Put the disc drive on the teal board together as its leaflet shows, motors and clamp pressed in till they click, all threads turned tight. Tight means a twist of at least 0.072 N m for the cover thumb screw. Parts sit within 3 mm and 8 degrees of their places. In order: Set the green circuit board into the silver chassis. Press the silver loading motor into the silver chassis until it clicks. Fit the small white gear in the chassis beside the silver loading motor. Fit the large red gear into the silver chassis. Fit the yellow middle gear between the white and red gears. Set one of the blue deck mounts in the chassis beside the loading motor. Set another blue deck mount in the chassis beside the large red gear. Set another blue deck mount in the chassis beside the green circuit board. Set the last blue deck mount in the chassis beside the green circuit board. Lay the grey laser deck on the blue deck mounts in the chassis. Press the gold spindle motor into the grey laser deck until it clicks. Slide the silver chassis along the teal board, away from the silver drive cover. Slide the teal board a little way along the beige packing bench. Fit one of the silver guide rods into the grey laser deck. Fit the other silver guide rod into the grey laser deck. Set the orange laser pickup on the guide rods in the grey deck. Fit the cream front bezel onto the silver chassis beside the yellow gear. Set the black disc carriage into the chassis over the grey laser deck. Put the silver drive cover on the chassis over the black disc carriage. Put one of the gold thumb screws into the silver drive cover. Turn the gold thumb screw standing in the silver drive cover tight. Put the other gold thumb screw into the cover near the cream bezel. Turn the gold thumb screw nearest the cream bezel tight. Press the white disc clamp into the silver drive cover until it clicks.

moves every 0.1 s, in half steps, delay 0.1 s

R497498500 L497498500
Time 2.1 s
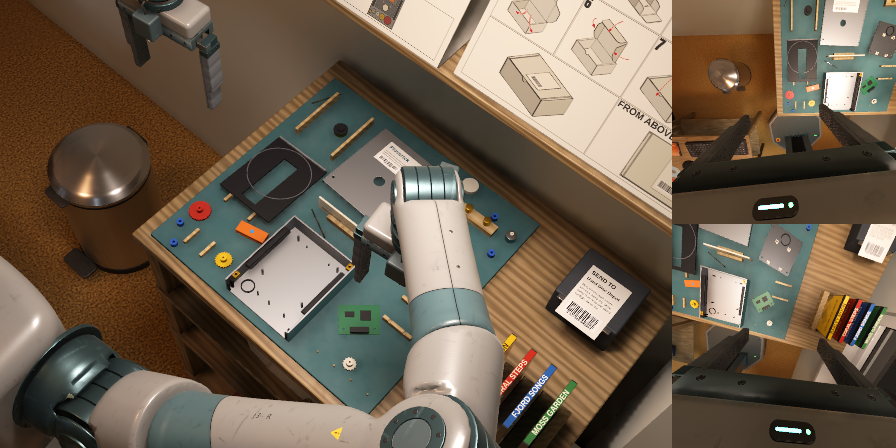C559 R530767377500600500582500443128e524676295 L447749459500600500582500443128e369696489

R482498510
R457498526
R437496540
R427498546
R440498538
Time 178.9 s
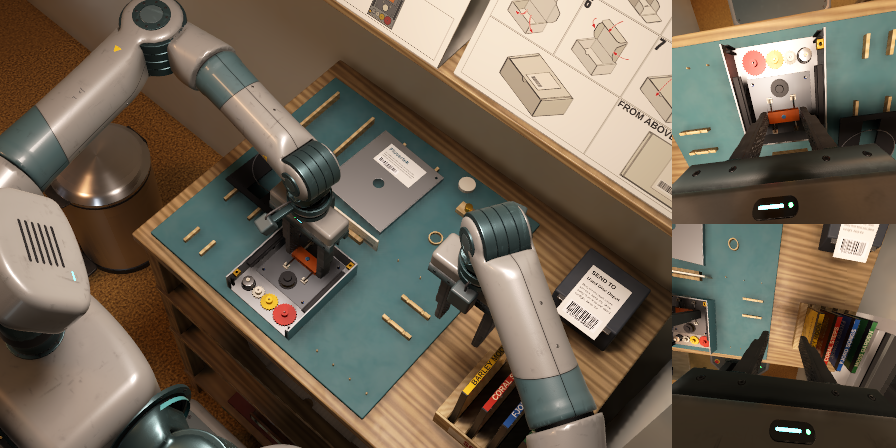C559 R553787377500600500575500433056e569740296 L496823423499600499426500567060e435748482

L511438517502528499500e497462497
L524454532502562499500
L533480542500594500500
L539492546500610500500
L538500544500618500500
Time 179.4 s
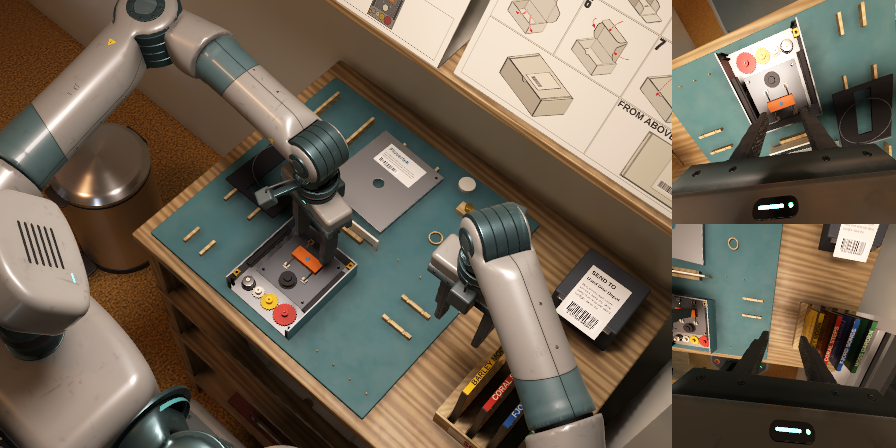C559 R553787377500600500575500433056e569740297 L501814428499600499456500590060e435744481

L535504544500620497500
L535504541500622497500
L533504542500622497500
L535506541500606497500
L532512541500580497500
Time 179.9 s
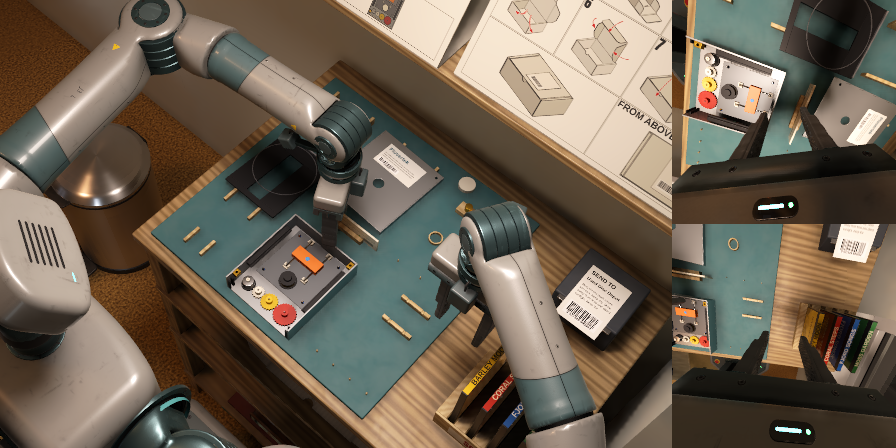C559 R553787377500600500575500433056e569740297 L509815438500600500542500591060e437748481

L524514532500550500500
L514510520
hold
L500498500502502499500
hold
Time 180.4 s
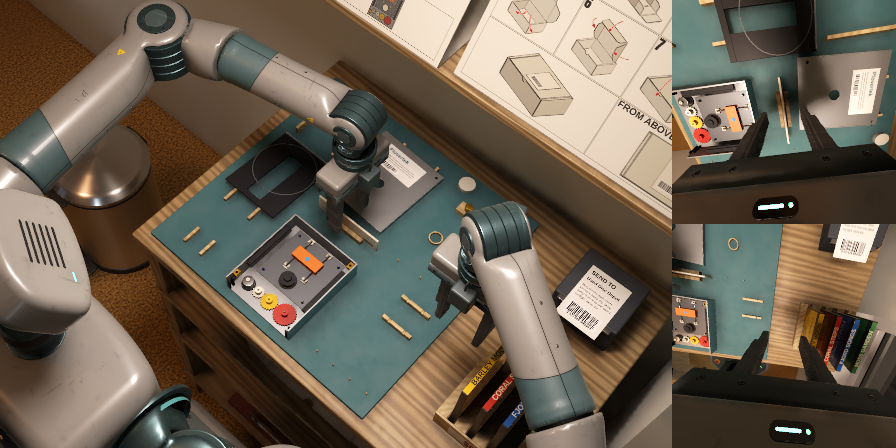C559 R553787377500600500575500433056e569740297 L514817443499600500567501574060e438750480

L497498500
L497500500499500498460
L500504500500500497460
L499506498500500497460
L499508498502500499483
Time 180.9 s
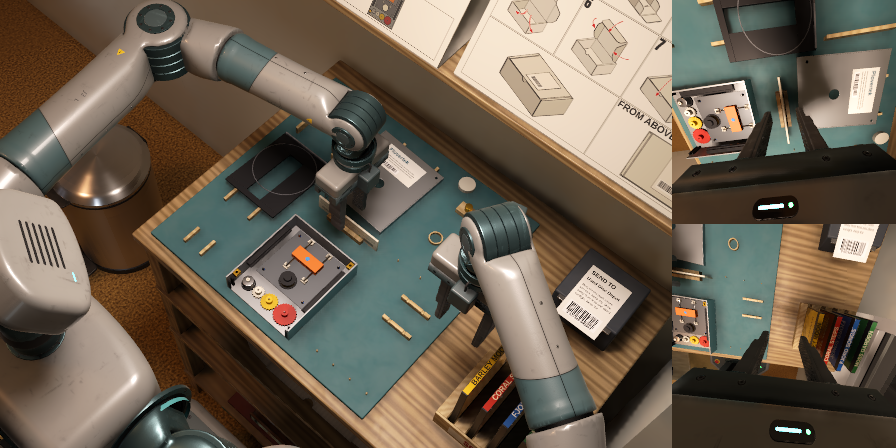C559 R553787377500600500575500433056e569740297 L514818443501600500567500574020e437750481

L497510500
L497512500
L497512500
L499512498
L499512498
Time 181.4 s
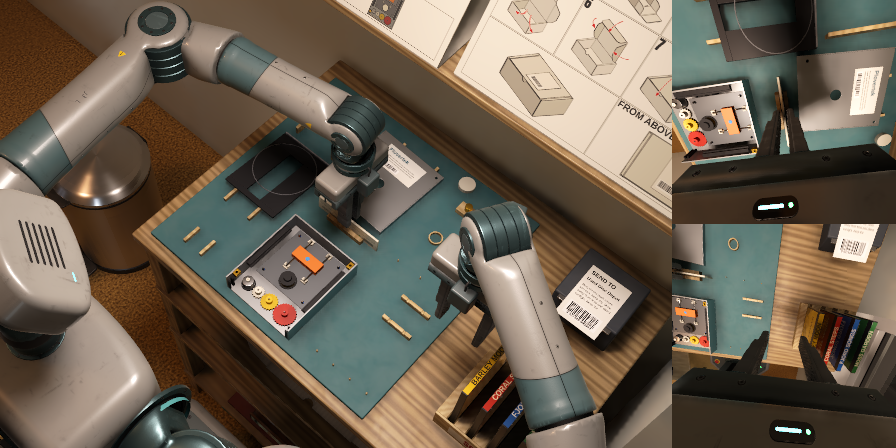C559 R553787377500600500575500433056e569740297 L514821443501600501567499574013e438752481

L499512498
L497508500
L497504500
hold
hold
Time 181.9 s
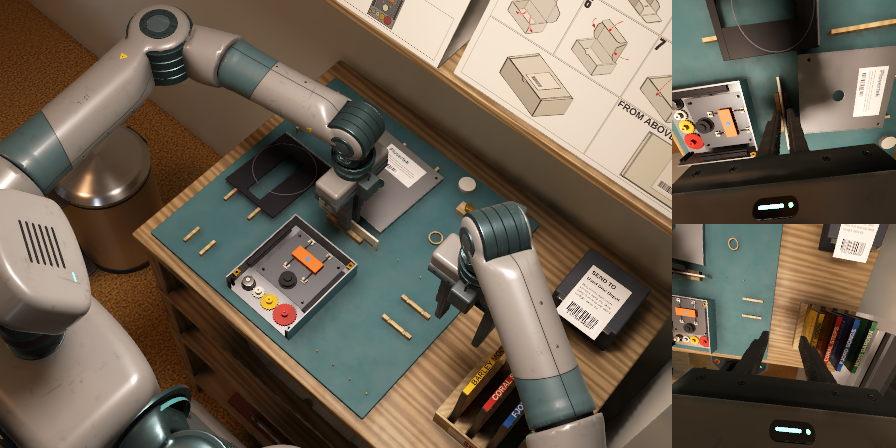C559 R553787377500600500575500433056e569740297 L514823443501600500567499574013e438753481

hold
L497498500500500500487
hold
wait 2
L497484500
L497458500
